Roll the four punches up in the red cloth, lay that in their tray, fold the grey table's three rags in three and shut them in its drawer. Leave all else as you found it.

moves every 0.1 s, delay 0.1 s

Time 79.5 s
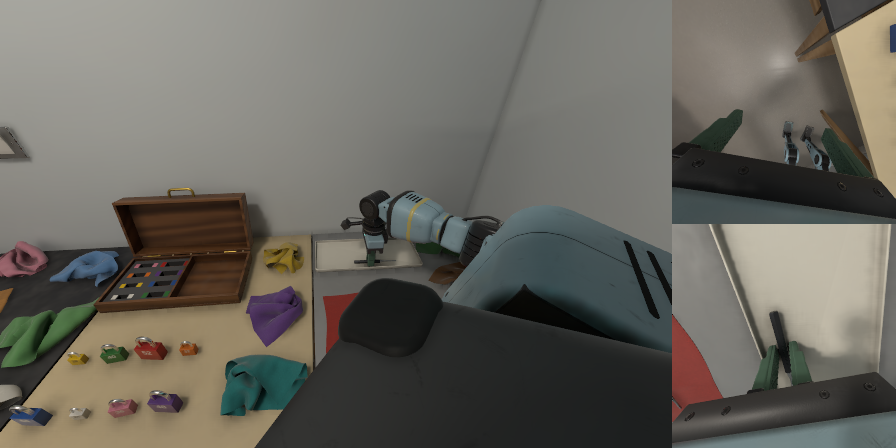C534 R527644404500600500494500600016e576580344 L367621240500600501558499582110e390572165 E446534

R500500500
R500500500500500500497
hold
R500500500500500500497
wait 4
R500498500
R500495500
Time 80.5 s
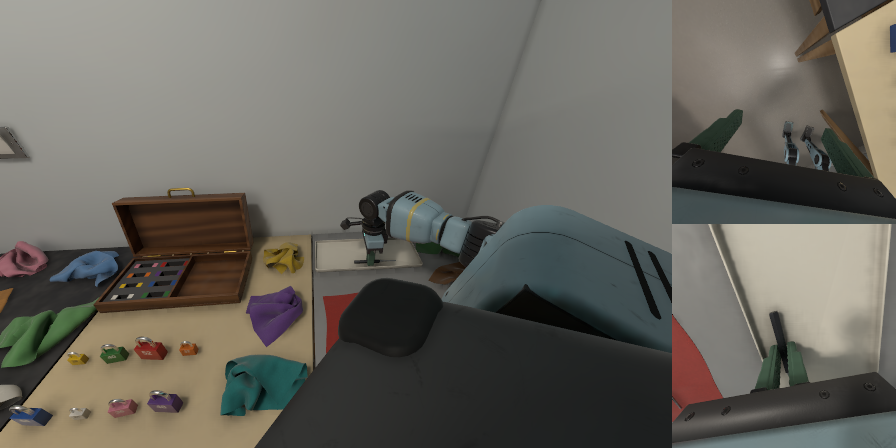C534 R527644404500600500494500600011e576580344 L367621240501600501558499582110e390572165 E446534

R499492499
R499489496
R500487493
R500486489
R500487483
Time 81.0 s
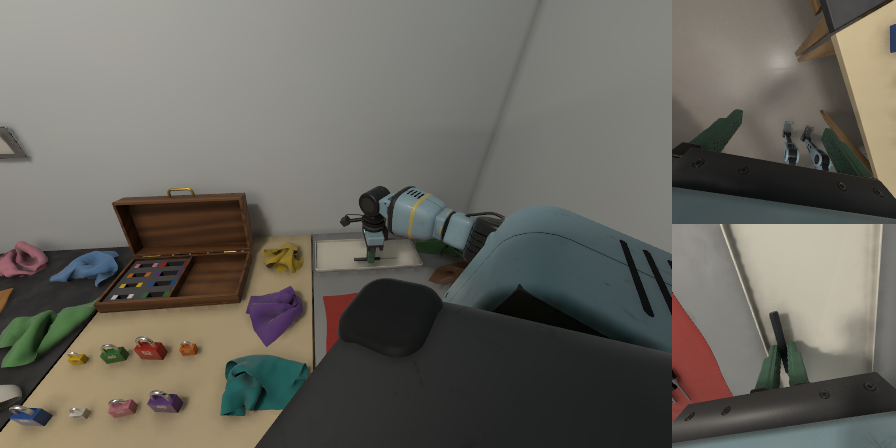C534 R527639402500600500494500600011e578577344 L367621240501600501558499582110e390572165 E446534

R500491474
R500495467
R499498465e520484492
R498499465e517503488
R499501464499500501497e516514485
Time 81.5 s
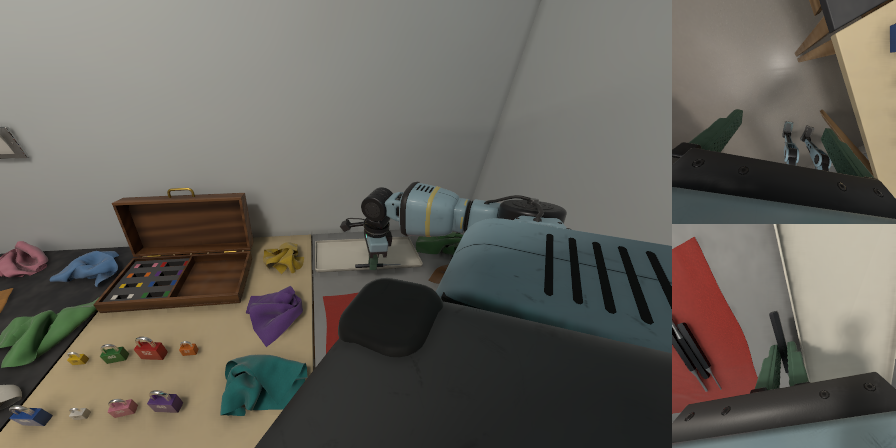C534 R527635388500600501493499600010e588567342 L367621240501600501558499582110e390572165 E446534

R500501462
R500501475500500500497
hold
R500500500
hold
